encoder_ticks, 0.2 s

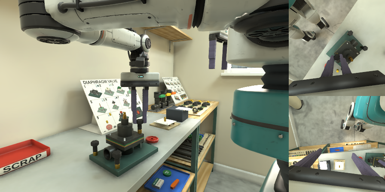R joints 132 65 -98 121 -58 107 -121, 322 -280 1149, 0 0 -100, 0 100 0, 128. L joints 90 35 -90 109 90 -90 42, 421 122 955, 1 0 -100, 52 85 0, 24. Torso joints 388. Base. Camera 11 480 1113, 73 -67 -13, -68 -73 0
3552,2791,939,3420,1384,3267,671,128,3073,2451,1025,3286,3070,1024,2526,24,388,0,0,2048

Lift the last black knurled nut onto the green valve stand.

3554,2791,939,3421,1386,3267,673,128,3080,2458,1023,3293,3076,1027,2868,15,388,0,0,2048
